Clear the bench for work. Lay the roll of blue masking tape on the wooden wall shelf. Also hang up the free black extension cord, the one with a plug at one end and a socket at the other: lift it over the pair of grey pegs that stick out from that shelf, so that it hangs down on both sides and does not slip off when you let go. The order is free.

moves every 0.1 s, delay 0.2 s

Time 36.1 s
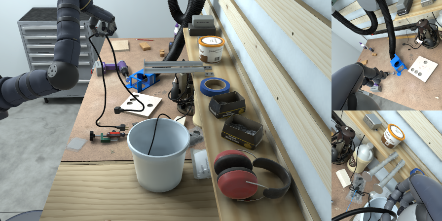C534 R439612538500600500595500530000t518536606i519553608m507545563r490543556l478542551e417616470 L364578577500600500432500427096t515512623i521394624m504394625r487393622l472396602e284571589

hold
hold
hold
hold
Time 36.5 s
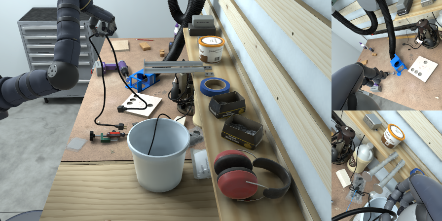C534 R439612538500600500595500530000t518536606i519553608m507545563r490543556l478542551e417616470 L364578577500600500432500427096t515512623i521394624m504394625r487393622l472396602e284571589

hold
hold
hold
hold
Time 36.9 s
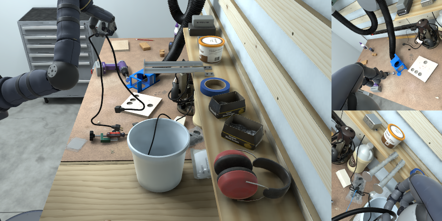C534 R439612538500600500595500530000t518536606i519553608m507545563r490543556l478542551e417616470 L364578577500600500432500427096t515512623i521394624m504394625r487393622l472396602e284571589

hold
hold
hold
hold
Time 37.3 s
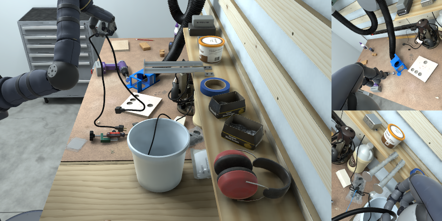C534 R439612538500600500595500530000t518536606i519553608m507545563r490543556l478542551e417616470 L364578577500600500432500427096t515512623i521394624m504394625r487393622l472396602e284571589

hold
hold
hold
hold
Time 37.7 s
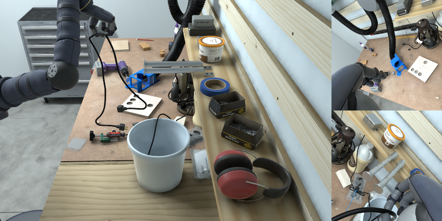C534 R439612538500600500595500530000t518536606i519553608m507545563r490543556l478542551e417616470 L364578577500600500432500427096t515512623i521394624m504394625r487393622l472396602e284571589

hold
hold
hold
hold
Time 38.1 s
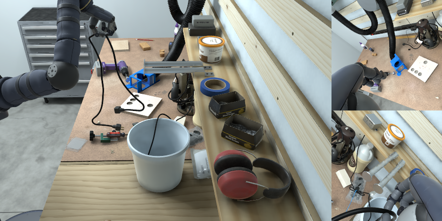C534 R439612538500600500595500530000t518536606i519553608m507545563r490543556l478542551e417616470 L364578577500600500432500427096t515512623i521394624m504394625r487393622l472396602e284571589

hold
hold
hold
hold
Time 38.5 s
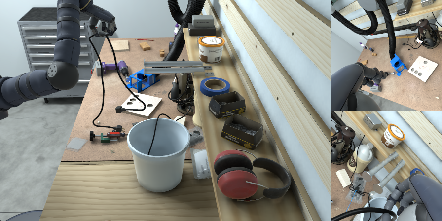C534 R439612538500600500595500530000t518536606i519553608m507545563r490543556l478542551e417616470 L364578577500600500432500427096t515512623i521394624m504394625r487393622l472396602e284571589

hold
hold
hold
hold
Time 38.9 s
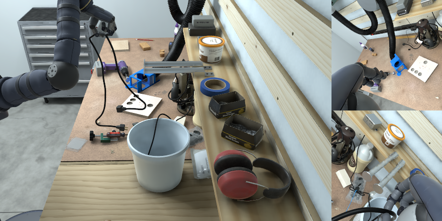C534 R439612538500600500595500530000t518536606i519553608m507545563r490543556l478542551e417616470 L364578577500600500432500427096t515512623i521394624m504394625r487393622l472396602e284571589

hold
hold
hold
hold
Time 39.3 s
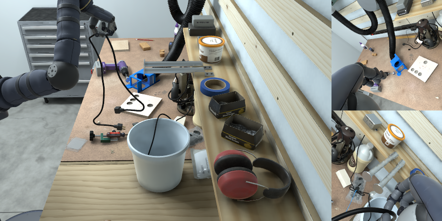C534 R439612538500600500595500530000t518536606i519553608m507545563r490543556l478542551e417616470 L364578577500600500432500427096t515512623i521394624m504394625r487393622l472396602e284571589

hold
hold
hold
hold
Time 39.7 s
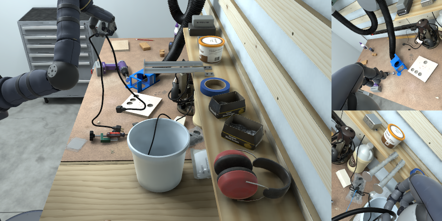C534 R439612538500600500595500530000t518536606i519553608m507545563r490543556l478542551e417616470 L364578577500600500432500427096t515512623i521394624m504394625r487393622l472396602e284571589

hold
hold
hold
hold
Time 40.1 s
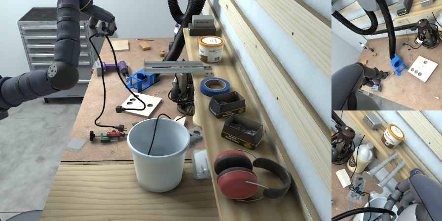C534 R439612538500600500595500530000t518536606i519553608m507545563r490543556l478542551e417616470 L364578577500600500432500427096t515512623i521394624m504394625r487393622l472396602e284571589

hold
hold
hold
hold
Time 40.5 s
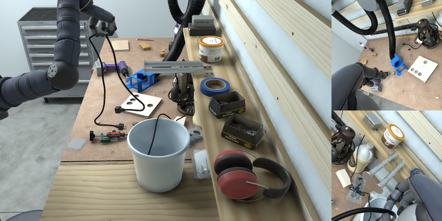C534 R439612538500600500595500530000t518536606i519553608m507545563r490543556l478542551e417616470 L364578577500600500432500427096t515512623i521394624m504394625r487393622l472396602e284571589

hold
hold
hold
hold
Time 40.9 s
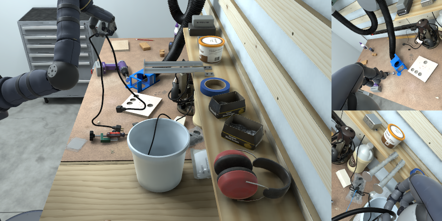C534 R439612538500600500595500530000t518536606i519553608m507545563r490543556l478542551e417616470 L364578577500600500432500427096t515512623i521394624m504394625r487393622l472396602e284571589

hold
hold
hold
hold
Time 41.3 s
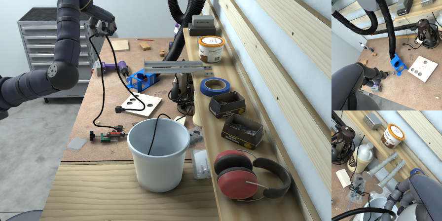C534 R439612538500600500595500530000t518536606i519553608m507545563r490543556l478542551e417616470 L364578577500600500432500427096t515512623i521394624m504394625r487393622l472396602e284571589

hold
hold
hold
hold
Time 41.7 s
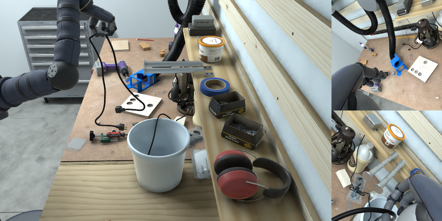C534 R439612538500600500595500530000t518536606i519553608m507545563r490543556l478542551e417616470 L364578577500600500432500427096t515512623i521394624m504394625r487393622l472396602e284571589

hold
hold
hold
hold
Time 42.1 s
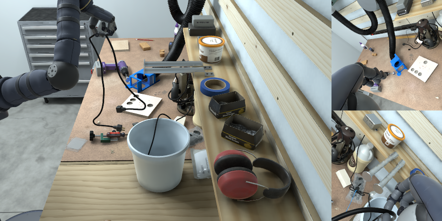C534 R439612538500600500595500530000t518536606i519553608m507545563r490543556l478542551e417616470 L364578577500600500432500427096t515512623i521394624m504394625r487393622l472396602e284571589

hold
hold
hold
hold
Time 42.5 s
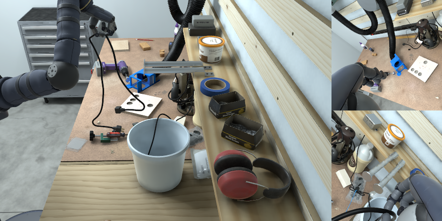C534 R439612538500600500595500530000t518536606i519553608m507545563r490543556l478542551e417616470 L364578577500600500432500427096t515512623i521394624m504394625r487393622l472396602e284571589

hold
hold
hold
hold
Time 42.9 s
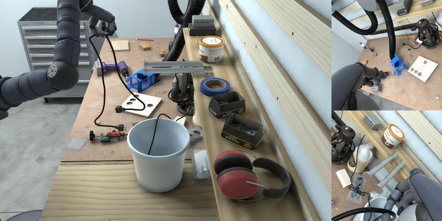C534 R439612538500600500595500530000t518536606i519553608m507545563r490543556l478542551e417616470 L364578577500600500432500427096t515512623i521394624m504394625r487393622l472396602e284571589

hold
hold
hold
hold
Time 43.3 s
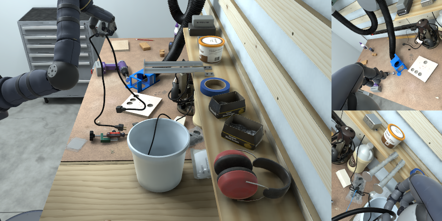C534 R439612538500600500595500530000t518536606i519553608m507545563r490543556l478542551e417616470 L364578577500600500432500427096t515512623i521394624m504394625r487393622l472396602e284571589

hold
hold
hold
hold
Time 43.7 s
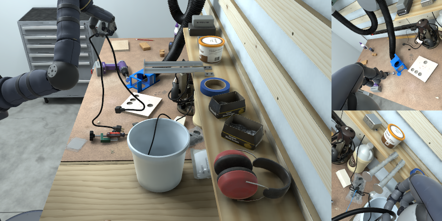C534 R439612538500600500595500530000t518536606i519553608m507545563r490543556l478542551e417616470 L364578577500600500432500427096t515512623i521394624m504394625r487393622l472396602e284571589

hold
hold
hold
hold
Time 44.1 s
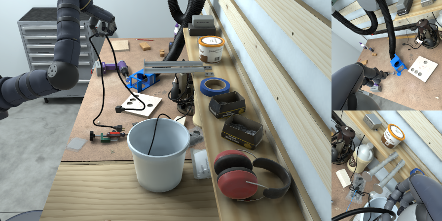C534 R439612538500600500595500530000t518536606i519553608m507545563r490543556l478542551e417616470 L364578577500600500432500427096t515512623i521394624m504394625r487393622l472396602e284571589

hold
hold
hold
hold
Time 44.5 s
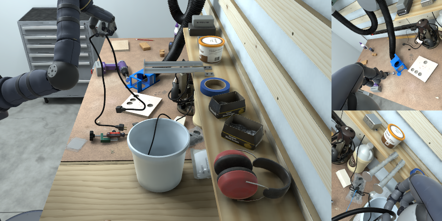C534 R439612538500600500595500530000t518536606i519553608m507545563r490543556l478542551e417616470 L364578577500600500432500427096t515512623i521394624m504394625r487393622l472396602e284571589

hold
hold
hold
hold
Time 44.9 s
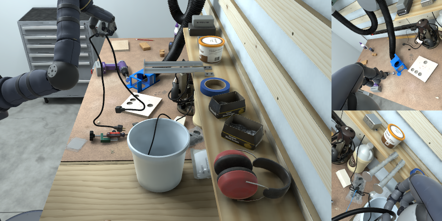C534 R439612538500600500595500530000t518536606i519553608m507545563r490543556l478542551e417616470 L364578577500600500432500427096t515512623i521394624m504394625r487393622l472396602e284571589

hold
hold
hold
hold
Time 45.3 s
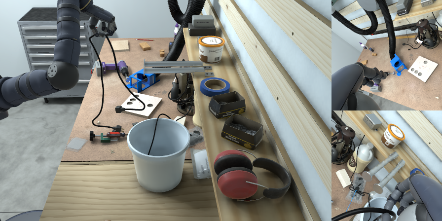C534 R439612538500600500595500530000t518536606i519553608m507545563r490543556l478542551e417616470 L364578577500600500432500427096t515512623i521394624m504394625r487393622l472396602e284571589

hold
hold
hold
hold
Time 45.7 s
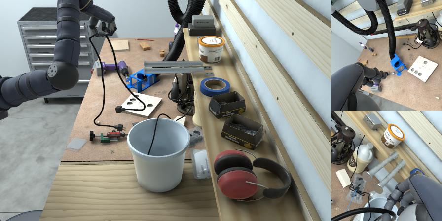C534 R439612538500600500595500530000t518536606i519553608m507545563r490543556l478542551e417616470 L364578577500600500432500427096t515512623i521394624m504394625r487393622l472396602e284571589

hold
hold
hold
hold
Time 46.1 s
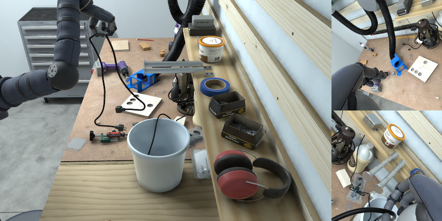C534 R439612538500600500595500530000t518536606i519553608m507545563r490543556l478542551e417616470 L364578577500600500432500427096t515512623i521394624m504394625r487393622l472396602e284571589

hold
hold
hold
hold
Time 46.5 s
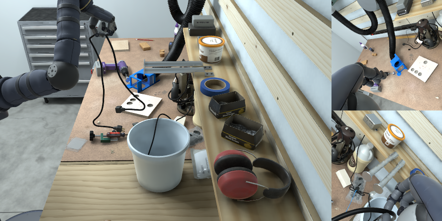C534 R439612538500600500595500530000t518536606i519553608m507545563r490543556l478542551e417616470 L364578577500600500432500427096t515512623i521394624m504394625r487393622l472396602e284571589

hold
hold
R504499501
R510500502e498496500
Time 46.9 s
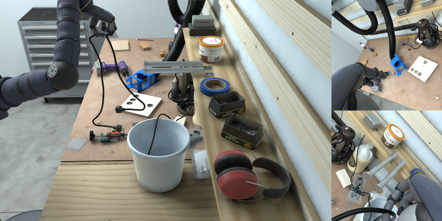C534 R439612538500600500595500530000t518536606i519553608m507545563r490543556l478542551e417616470 L364578577500600500432500427096t515512623i521394624m504394625r487393622l472396602e284571589

R515501504e497495499
R519500505e499497502
R524500506e502499507
R528501507e503499509
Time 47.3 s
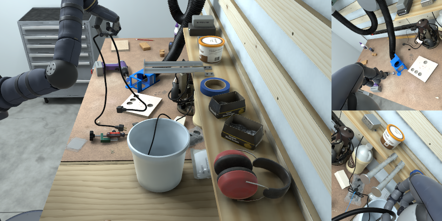C534 R447613540500600500595500530000t518536606i519553608m507545563r490543556l478542551e416614470 L363578577500600500432500427096t515512623i521394624m504394625r487393622l472396602e284571589

R530502508e502499510
R530501509500501500500e502498512
R529501512500502500500
R526501516500503499500
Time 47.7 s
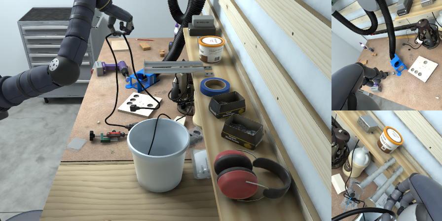C534 R458613543499600500595501530000t518536606i519553608m507545563r490543556l478542551e417614475 L364578577500600500432500427096t515512623i521394624m504394625r487393622l472396602e284571589

R521502521500504499500
R517502524500505499500
R515503526500506499500
R515502526501507499500
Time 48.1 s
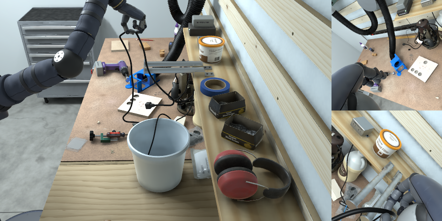C534 R469615553499600499597501523000t518536606i519553608m507545563r490543556l478542551e418611486 L364578577500600500432500427096t515512623i521394624m504394625r487393622l472396602e284571589

R515503526501507499500
R515503523500507499500
R516506516500509499500e495495527
R517508507500510499500
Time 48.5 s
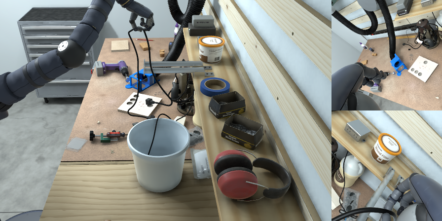C534 R475616563500600500599500514000t518536606i519553608m507545563r490543556l478542551e417610500 L364578577500600500432500427096t515512623i521394624m504394625r487393622l472396602e284571589

R517510499500511500500
R516512493500511500500
R516513489500511499500
R515515488500511499500
